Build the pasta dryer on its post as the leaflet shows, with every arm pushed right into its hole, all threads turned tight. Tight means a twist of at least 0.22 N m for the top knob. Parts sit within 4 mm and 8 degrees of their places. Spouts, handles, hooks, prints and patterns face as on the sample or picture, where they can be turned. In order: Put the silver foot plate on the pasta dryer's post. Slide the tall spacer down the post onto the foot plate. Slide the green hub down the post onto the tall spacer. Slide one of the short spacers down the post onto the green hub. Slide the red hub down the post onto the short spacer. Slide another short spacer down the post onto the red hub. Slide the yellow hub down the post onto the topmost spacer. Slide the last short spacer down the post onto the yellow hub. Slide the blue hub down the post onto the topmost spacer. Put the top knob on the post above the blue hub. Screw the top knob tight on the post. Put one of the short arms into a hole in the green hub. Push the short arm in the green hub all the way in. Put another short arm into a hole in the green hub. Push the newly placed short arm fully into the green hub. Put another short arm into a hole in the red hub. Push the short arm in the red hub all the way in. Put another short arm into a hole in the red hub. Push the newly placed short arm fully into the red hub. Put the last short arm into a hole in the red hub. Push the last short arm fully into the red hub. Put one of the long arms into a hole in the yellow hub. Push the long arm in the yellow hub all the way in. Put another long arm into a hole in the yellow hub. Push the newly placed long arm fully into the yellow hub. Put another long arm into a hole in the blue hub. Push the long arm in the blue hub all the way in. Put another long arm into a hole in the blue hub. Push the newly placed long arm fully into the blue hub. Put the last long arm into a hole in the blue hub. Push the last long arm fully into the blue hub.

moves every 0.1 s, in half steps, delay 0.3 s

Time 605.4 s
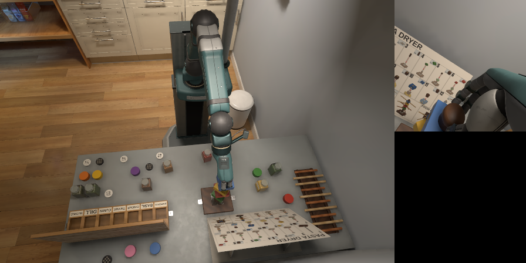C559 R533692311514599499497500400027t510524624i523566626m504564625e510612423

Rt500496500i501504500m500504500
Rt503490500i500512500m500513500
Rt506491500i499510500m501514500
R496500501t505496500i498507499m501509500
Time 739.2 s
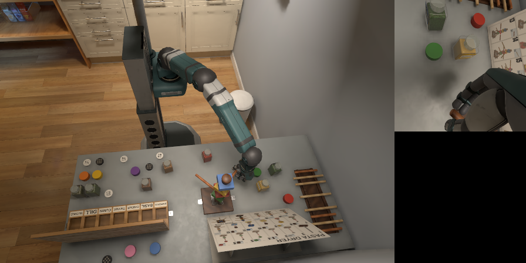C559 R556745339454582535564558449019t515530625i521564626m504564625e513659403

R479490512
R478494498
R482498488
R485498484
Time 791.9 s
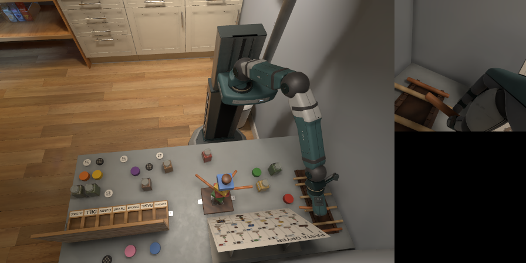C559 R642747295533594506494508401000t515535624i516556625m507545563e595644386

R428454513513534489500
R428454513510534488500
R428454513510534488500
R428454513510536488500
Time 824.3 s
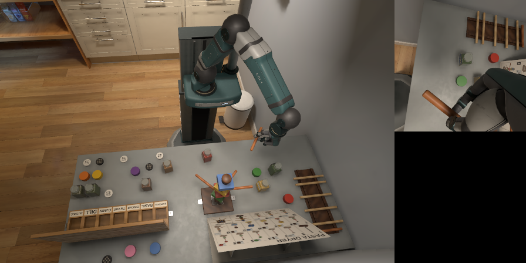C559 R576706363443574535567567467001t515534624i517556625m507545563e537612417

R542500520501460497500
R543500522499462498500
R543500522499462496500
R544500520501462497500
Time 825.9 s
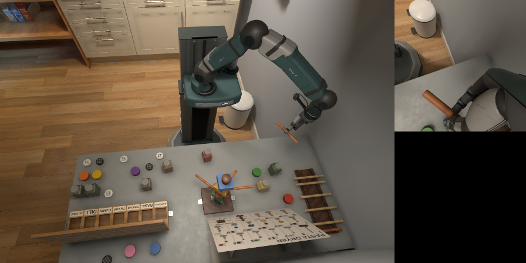C559 R612709374446578470563562546001t515534624i517556625m507545563e556619420

hold
R497500499499500498500
R500500500i501490496
hold
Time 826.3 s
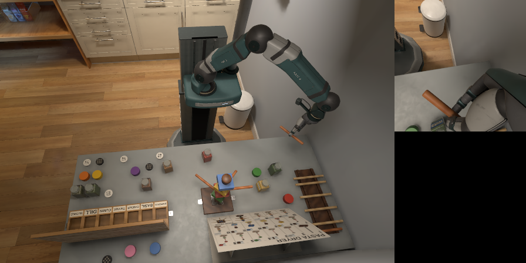C559 R619714374453579461555561557001t515534624i517556625m507545563e561622419

hold
hold
R520524490500486500500
R540550480501470497500
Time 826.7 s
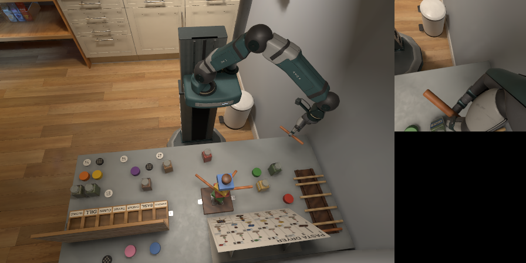C559 R619714374453579461555561557001t516534624i516556625m507545563e560622419

R553572471501460497500
R555578466501460497500
R553582465501460497500
R552584463499460496500
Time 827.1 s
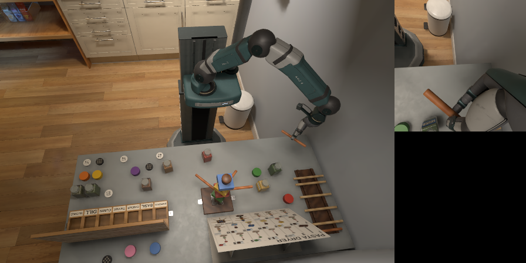C559 R624720371459579455548561564001t516534624i516556625m507545563e564625417

R554586462499460496500
R553584460499462496500
R553584460499462496500
R553584460499460496500
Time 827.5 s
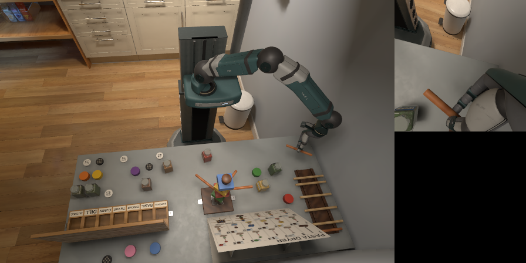C559 R636737363474580446529560575001t516534624i516556625m507545563e575639411

R550580464499462498500
R545572466499466498500
R535556474499474496500
R525538482499482496500
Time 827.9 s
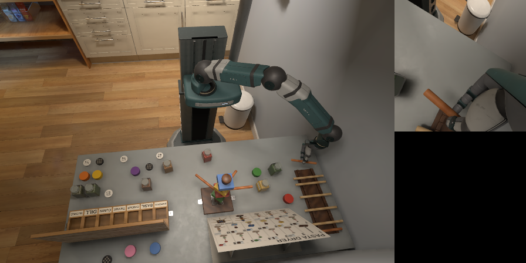C559 R648755355491580441508559580001t516534624i516556625m507545563e584657406

R513518491499490498500
hold
hold
hold
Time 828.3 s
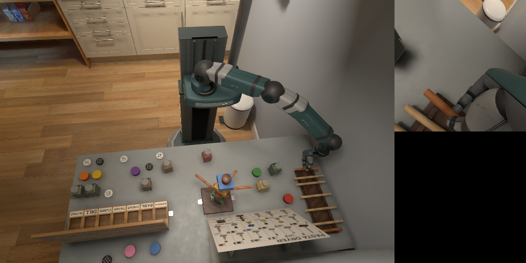C559 R655765350502580440496560580001t516534624i516556625m507545563e588675403

hold
hold
R499512498500498500500
R499522496501494502500
R500526496501494502500
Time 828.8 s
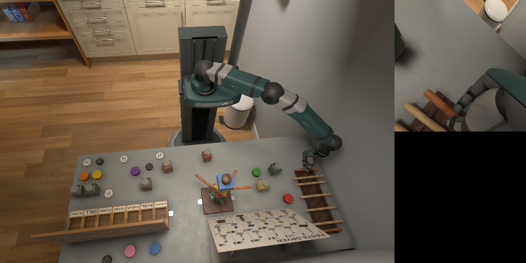C559 R655766350502580440495560580001t516534624i516556625m507545563e588676402

R501520497501496502500
R500518500
R498516501
hold
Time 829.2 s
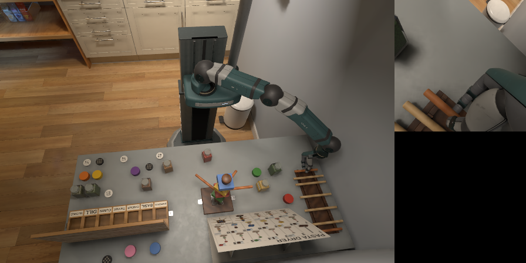C559 R655769349503581441492559580001t516534624i516556625m507545563e588680402

R500502500
hold
Rt501511496
Rt500509497i501492497
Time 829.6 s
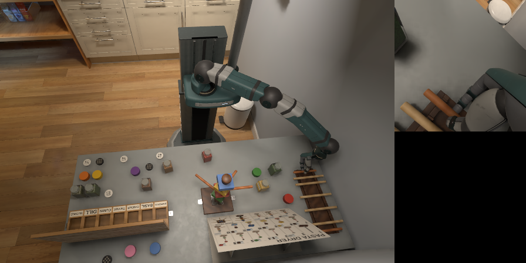C559 R655772349504581441491559580001t516534624i516556625m507545563e588683402

Rt500503499i500497499
Rt501499500i500501500
Rt501497500i500503500
Rt501496500i500504500
Rt500497500
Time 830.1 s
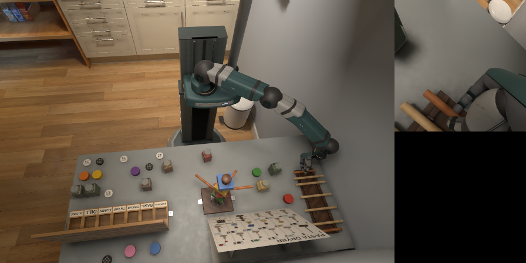C559 R655772349504581441492559580002t515534623i516556625m507545563e588683402

Rt500499500i500504500m500500502
Ri499503500
Ri499503500m500499507
Rt499499501m500499504
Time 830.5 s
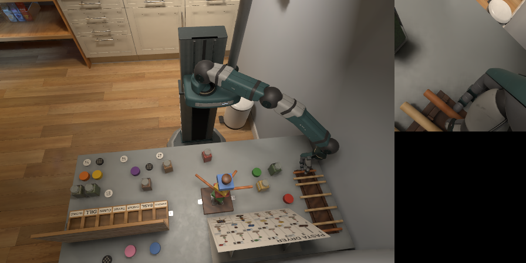C559 R655772349504581441492559580007t516530624i516560625m507545563e588683402

hold
Rm500500502
R500500500i500502501
hold
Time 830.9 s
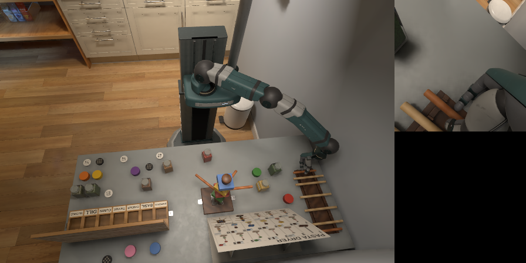C559 R655772349504581441492559580008t516530624i515563625m507544568e588683402

Rm500500502
R501498502
R499484509500498500500m499500502
R498466516500496500500i499502500
R495448519i499500500m500500502
R489444517500498500500m500500502
R470448518i500499500
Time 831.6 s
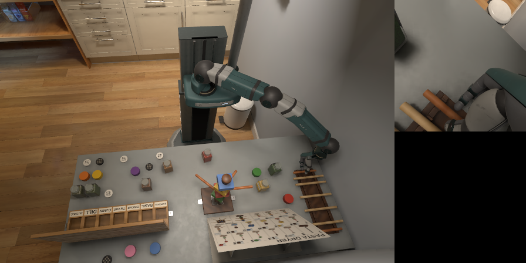C559 R655771350504581441491559580010t515529625i516565626m507544571e588681402

R448452522
R426450531500502500500m500500501
R415448535500504500500
R410446539501504502500
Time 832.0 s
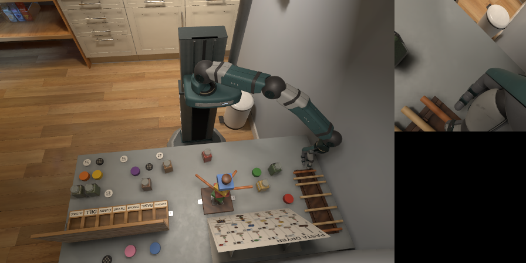C559 R653761354505581441490559580010t515529625i515565626m506544573e587667404

R408446540501504502500
R408448540501504502500
R406448539501504502500
R407446538501504502500
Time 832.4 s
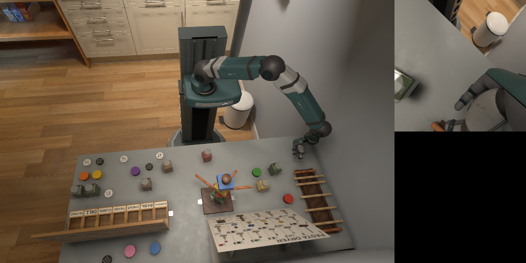C559 R636750360505580441492560580010t515529625i515564626m506544574e577643409

R410446539501504502500
R416452537501506504500
R424458531
R441466525501504502500
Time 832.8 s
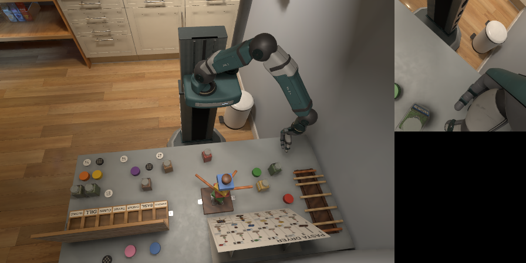C559 R617739368504580440493560580010t515529625i515564626m506544574e563625416

R460476518
R478488509501502502500
R493496503
hold
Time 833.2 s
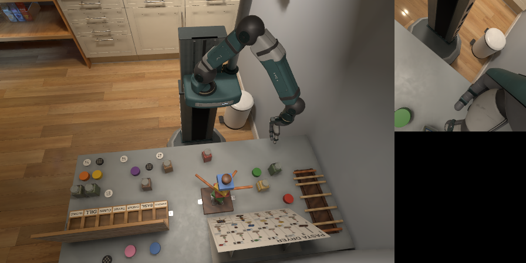C559 R602730375502580441495559580010t515529625i515564626m506544574e550615423

hold
Rt500499500i500502500m500500501
Rt500491502i500512502m499501512
Rt500476502i502526502m498510532
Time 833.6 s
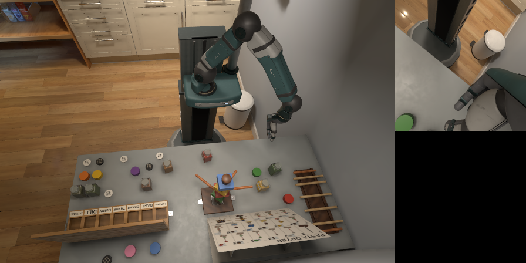C559 R599729377501581441496559581010t515529625i515564626m506544574e548614424

Rt500466500i502531500m497539547
Rt501468497i505529497m498559538
Ri505517496m500552518
Rm501526502
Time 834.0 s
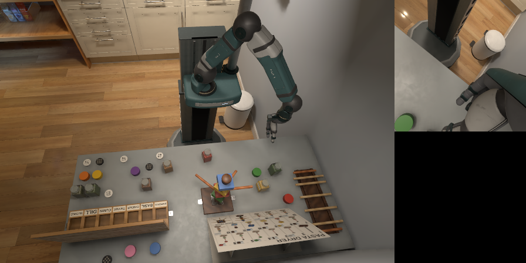C559 R599729377501581441496559581035t515514627i516583628m505547597e548614424

Rt500496499m501511499
hold
Rm500503500
B496500500
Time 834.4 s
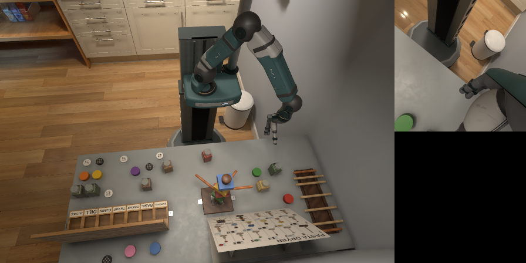C559 R599729377501581441496559581096t515489624i521602625m504602626e548614424

B484500501
B471500502
B466500502
B474500502
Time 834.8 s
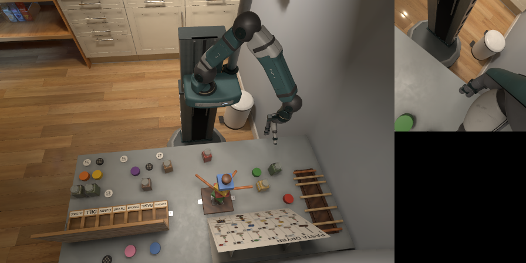C559 R599729377501581441496559581096t515488623i521601626m504606625e548614425

B489500500
B499500496
B502500488
B501500480
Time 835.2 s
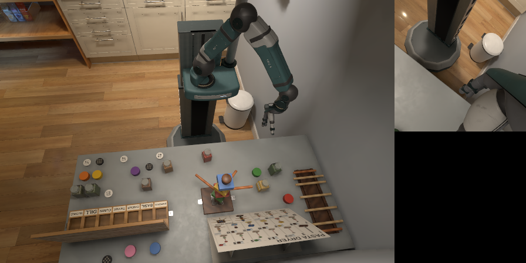C559 R598729390501581441495559580096t515488623i521601626m504606625e547614436

B500500473
R499500498 B500500467
R499500496 B500500460
B500500453
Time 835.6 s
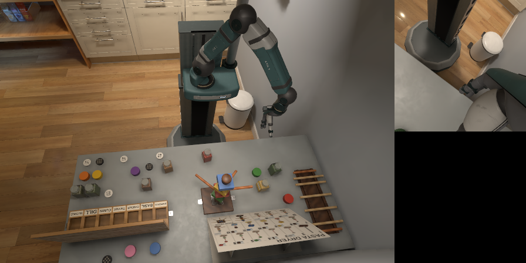C559 R595729386499581441498559581096t515488623i521601626m504606625e546614436

B500500447
R498500501500502500500 B500500442
B500500437
B500500431
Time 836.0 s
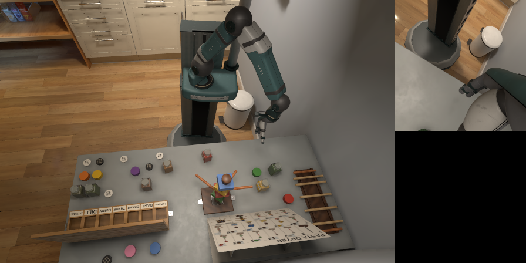C559 R584729377492581442508559580096t515488623i521601626m504606625e541614432

B500500427
R499500498 B500500423
B500500420
B500500417
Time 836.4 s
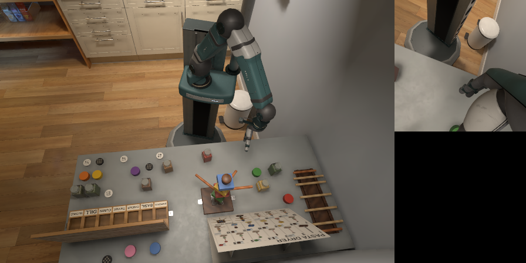C559 R564729365481581444523559577096t515488623i521601626m504606625e533614428

B500500414
B500500412
B500500410
B500500410
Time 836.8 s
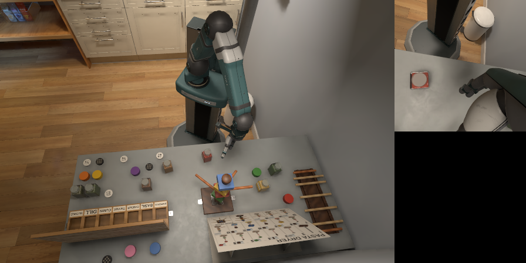C559 R538729356468581450540559570096t515488623i521601626m504606625e523614425

R498498501 B500500410
B500500410
B500500411
B500500413
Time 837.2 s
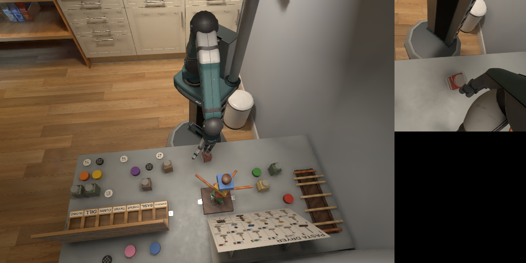C559 R507729354457581460557559558096t515488623i521601626m504606625e510614424

B500500416
B500500419
B500500422
B500500425
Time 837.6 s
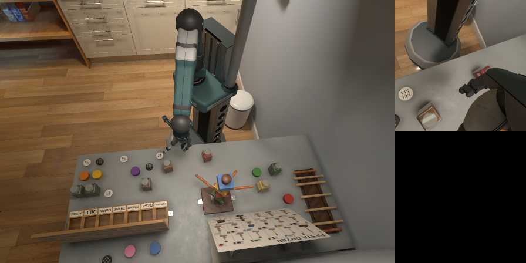C559 R477729359448581472569559542096t515488623i521601626m504606625e497614427

B500500430
R502500499 B500500435
B500500440
B500500446
